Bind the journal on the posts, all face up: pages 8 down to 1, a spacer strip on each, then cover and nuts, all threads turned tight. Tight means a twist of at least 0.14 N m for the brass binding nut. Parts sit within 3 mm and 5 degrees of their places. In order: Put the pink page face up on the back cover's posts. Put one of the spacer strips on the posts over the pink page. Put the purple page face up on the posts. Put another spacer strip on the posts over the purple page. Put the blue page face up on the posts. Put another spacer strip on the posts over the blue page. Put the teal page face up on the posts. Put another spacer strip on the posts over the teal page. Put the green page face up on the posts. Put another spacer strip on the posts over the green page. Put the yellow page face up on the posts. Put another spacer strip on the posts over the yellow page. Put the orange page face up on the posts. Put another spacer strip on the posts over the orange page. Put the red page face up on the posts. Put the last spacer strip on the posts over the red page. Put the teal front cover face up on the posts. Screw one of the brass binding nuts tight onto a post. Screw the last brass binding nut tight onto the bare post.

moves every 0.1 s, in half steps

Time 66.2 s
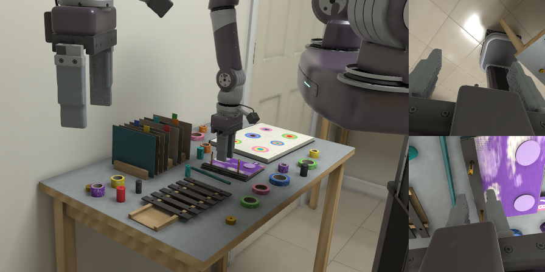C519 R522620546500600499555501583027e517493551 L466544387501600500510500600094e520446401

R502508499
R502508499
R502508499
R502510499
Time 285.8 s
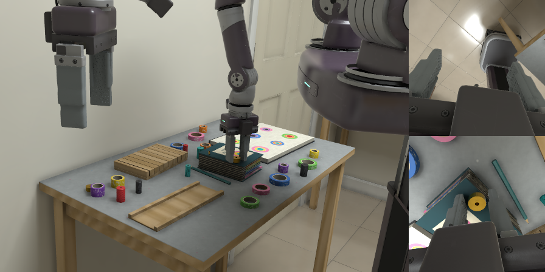C519 R530617539500600500411500454033e520492546 L466544387501600500510500600094e519445401

R501500502500486500480
hold
hold
R502498499501500502500
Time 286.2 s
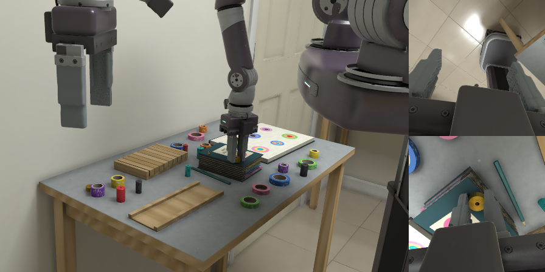C519 R530618540500600500412500452022e520492546 L466544387501600500510500600094e519445401

R502498499501518502500
R502500499500560500500
R502500499500596500500
R502500499500608500500
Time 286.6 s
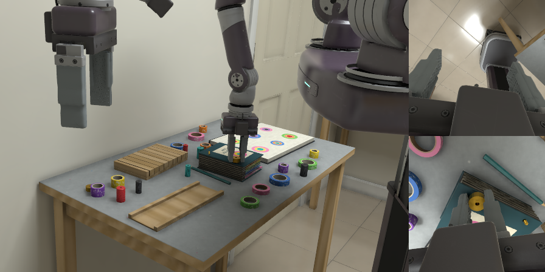C519 R530618540500600500400500501022e520492546 L466544387501600500510500600094e519445401

R502502499500610500500
R502502499500610500500e493504503 Le498502501
R500502500500610500500
R500502500500610500500
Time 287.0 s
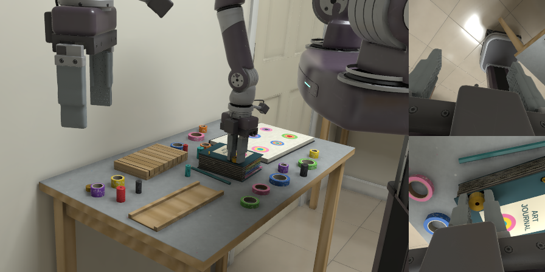C519 R530618540499600500434500575022e519492547 L466544387501600500510500600094e519445401

R500502500500612500500
R502502499500610500500
R502502499500610500500
R502502499500612500500
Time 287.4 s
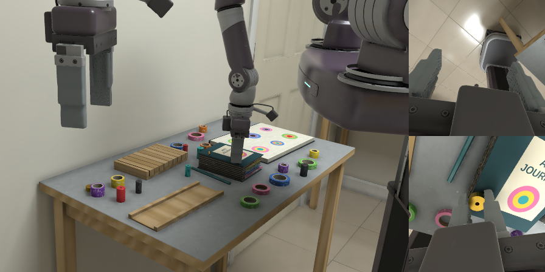C519 R530618540499600500512500599022e519492547 L466544387501600500510500600094e519445401

R502502499500612500500
R502502499499610498500
R502502499499610498500
R501502502500610500500
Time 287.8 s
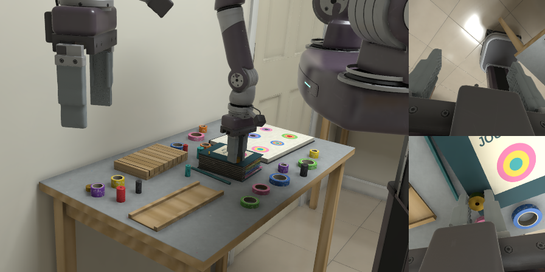C519 R530618540499600500582500557022e519492546 L466544387501600500510500600094e519445401

R501502502500610500500
R501502502500610500500
R501502502500612500500
R503502501500610500500
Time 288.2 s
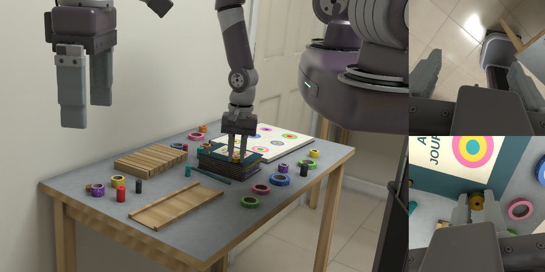C519 R530618540499600500597501477022e520492547 L466544386501600500510500600094e519445401

R503502501500612500500
R503502501500610500500
R503502501500610500500
R502502499500610500500e493504503 Le500500500
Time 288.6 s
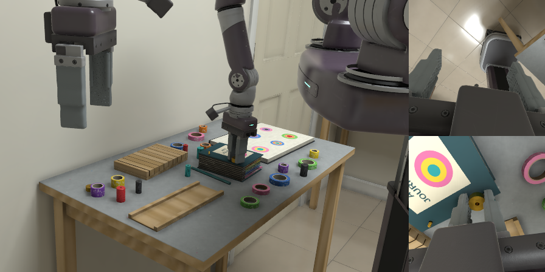C519 R530618540499600500548501413022e520492547 L466544386501600500510500600094e519445401

R502502499499612498500
R503502501499612498500
R503502501500594500500
R503502501500550500500
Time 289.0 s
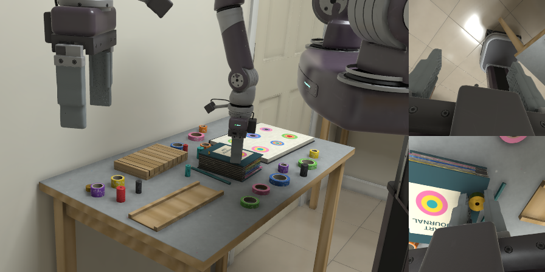C519 R530618540499600500478500403022e519492547 L466544386501600500510500600094e519445401

R501502502500516500500
R501502502500502500500
hold
R503500501500500500500
hold
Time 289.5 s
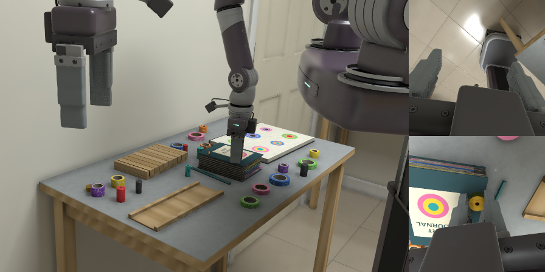C519 R530618540500600500474500403022e519492547 L466544386501600500510500600094e519445401

hold
hold
R503498501500500500500
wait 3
R502498499500500500511
hold
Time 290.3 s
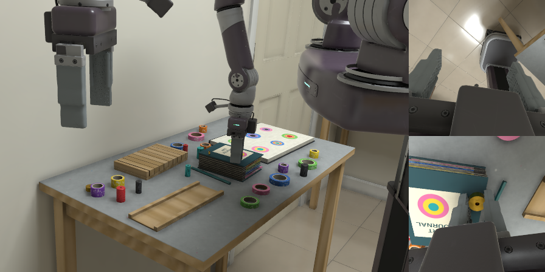C519 R530618540500600500474500403022e519492547 L466544387501600500510500600094e519445401

hold
hold
R500500500500494500500
R500500500500456500500
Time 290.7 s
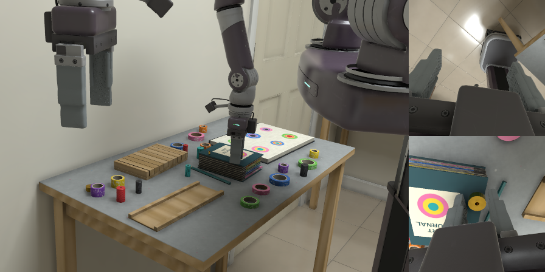C519 R530618540500600500476500403033e519492547 L466544387501600500510500600094e519445401

R500500500500412500500
R503500501500390500500
R503498501500388500500
R500498500499388503500
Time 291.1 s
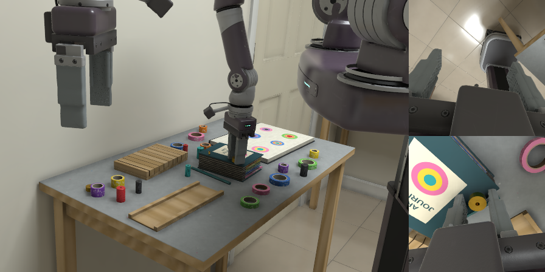C519 R530618540500600500548500412033e519492547 L466544387501600500510500600094e519445401

R502498499498388501500
R502498499500386500500
R502498499500386500500
R502500499500388500500
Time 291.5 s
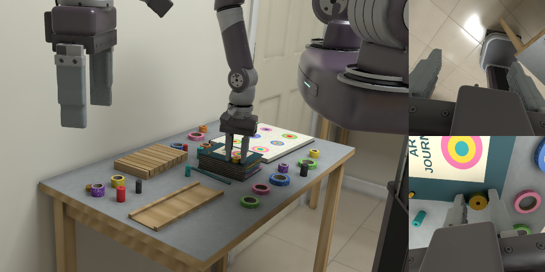C519 R530618540500600500598500479033e519492547 L466544387501600500510500600094e519445401

R502500499500390500500
R502498499500388500500
R502498499498386501500
R502498499498388501500
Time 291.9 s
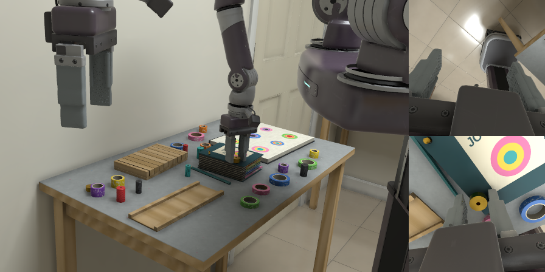C519 R530618540499600500580501560033e519492547 L466544387501600500510500600094e519445401

R503498501500390500500
R503498501500388500500
R502500499500388500500
R502500499501388502500
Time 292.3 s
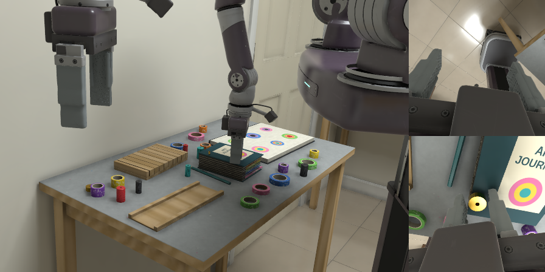C519 R530618540500600500519501598033e520492547 L466544387501600500510500600094e519445401

R502498499501388502500
R502498499500388500500
R502498499500388500500
R502498499500386500500
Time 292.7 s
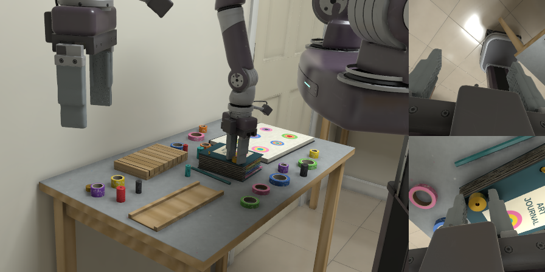C519 R530618540500600500431500572033e520492546 L466544387501600500510500600094e519445401

R503500501500388500500
R503500501501388502500
R502498499501388502500
R500498500500388500500
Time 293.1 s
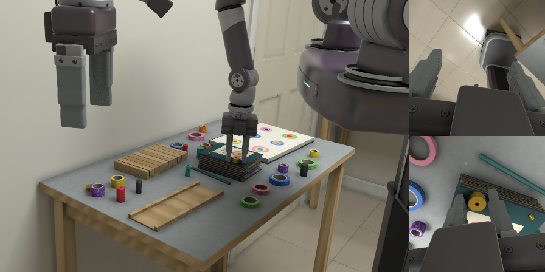C519 R530618540499600500400499495033e520492546 L466544387501600500510500600094e519445401

R502498499500394500500
R502498499500430500500
R503500501500474500480
hold
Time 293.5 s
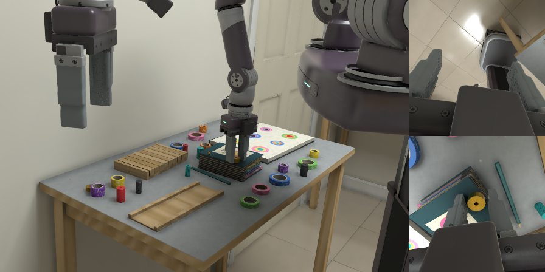C519 R530618540500600500416500445022e520492546 L466544387501600500510500600094e519445401

hold
hold
R502498499500506500500
R502500499500544500500
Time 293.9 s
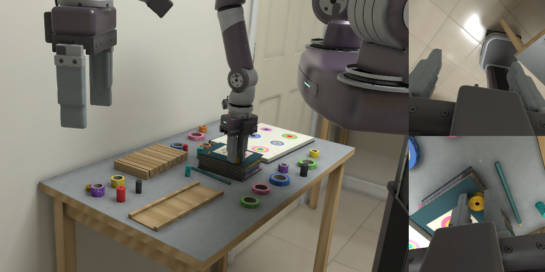C519 R530618540500600500413500451022e520492546 L466544387501600500510500600094e519445401

R502500499500586500500
R502500499500606500500e494504505 Le497502499
R502502499500612500500
R502502499500614500500
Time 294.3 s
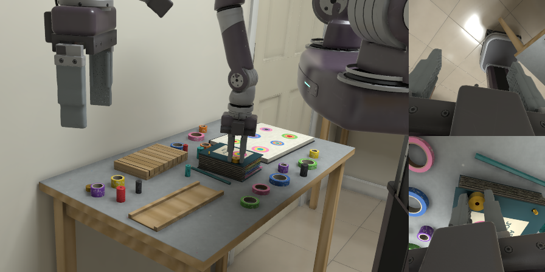C519 R530618540500600500404500528022e519492547 L466544387501600500510500600094e519445401

R502502499500612500500
R502502499500612500500
R502502499500612500500
R503502501500610500500
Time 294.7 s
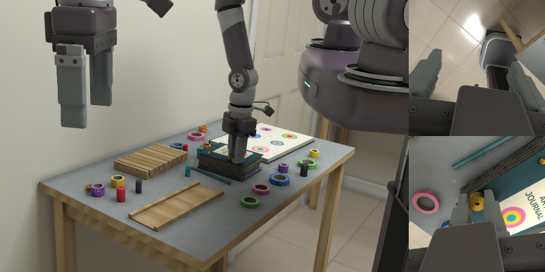C519 R530618540499600500458500591022e520492547 L466544387501600500510500600094e519445401

R501502502500612500500
R501502502500612500500
R501502502500614500500
R501502502500612500500
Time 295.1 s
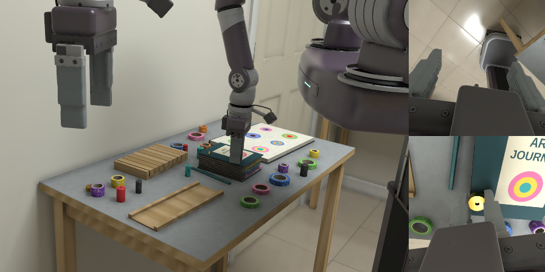C519 R530618540499600500541500591022e520492547 L466544386501600500510500600094e519445401

R501502502500612500500
R501502502500612500500
R501502502500612500500
R501502502500612500500
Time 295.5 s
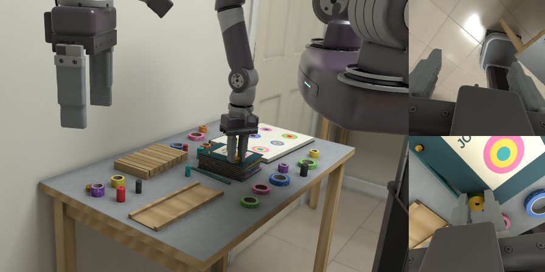C519 R530618540499600500596501529022e520492546 L466544386501600500510500600094e519445401

R501502502500612500500
R501502502500610500500
R503502501500612500500
R503502501500614500500
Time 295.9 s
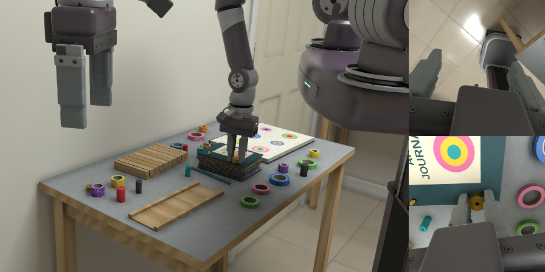C519 R530618540499600500585501448022e520492546 L466544386501600500510500600094e519445401

R503502501500612500500
R503502501500614500500e494504505 Le501500502
R503502501500612500500
R503502501500612500500
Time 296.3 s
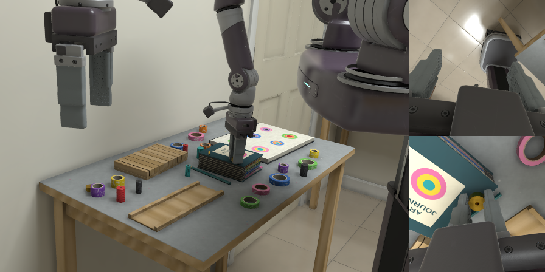C519 R530618540499600500517500402022e519492547 L466544386501600500510500600094e519445401

R503502501500608500500
R503502501500570500500
R503502501500526500500
hold
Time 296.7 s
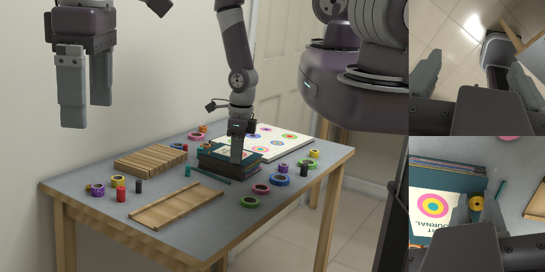C519 R530618540499600500475500403022e519492547 L466544386501600500510500600094e519445401

hold
R503498501500500500500
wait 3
R500500500500500500511
hold
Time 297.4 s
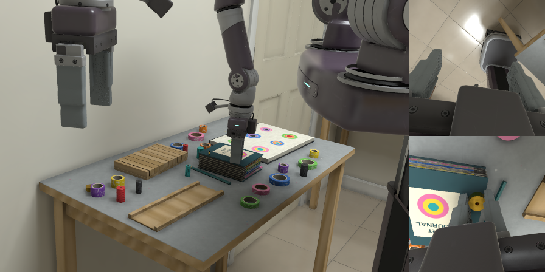C519 R530618540499600500474500403029e519492547 L466544387501600500510500600094e519445401

hold
hold
R502498499500498500500
R502498499500464500500
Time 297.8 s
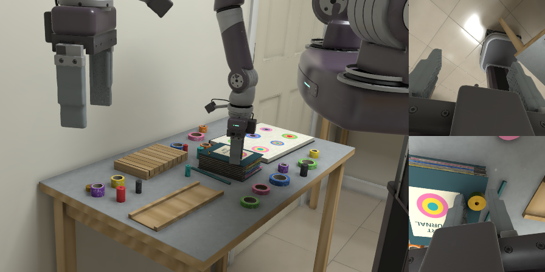C519 R530618540500600500479500402033e519493547 L466544387501600500510500600094e519445401

R503500501500418500500
R503500501500392500500
R502498499498386501500
R502498499498386501500
